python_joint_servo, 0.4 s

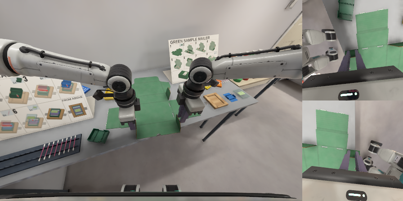R joints 106 37 -113 111 98 -73 -28, 415 -147 73, -1 -1 -100, -99 -16 1, 20. L joints 106 27 -112 114 97 -72 2, 379 86 72, 0 0 -100, 99 15 0, 20. Torso joints 308. Base. Head 0 48. Camera 149 0 495, 67 0 -74, 0 -100 0
right.servo_j([1.852, 0.639, -1.976, 1.937, 1.706, -1.282, -0.495])
right.gripper.move(0.020)
left.servo_j([1.854, 0.471, -1.951, 1.998, 1.701, -1.248, 0.038])
left.gripper.move(0.020)
torso.move(0.308)
base.move(0.000, 0.000, 0.000)
head.move(0.000, 0.837)

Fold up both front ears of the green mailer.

right.servo_j([1.805, 0.517, -1.998, 1.909, 1.671, -1.216, -0.398])
left.servo_j([1.782, 0.341, -1.950, 1.894, 1.668, -1.218, 0.075])
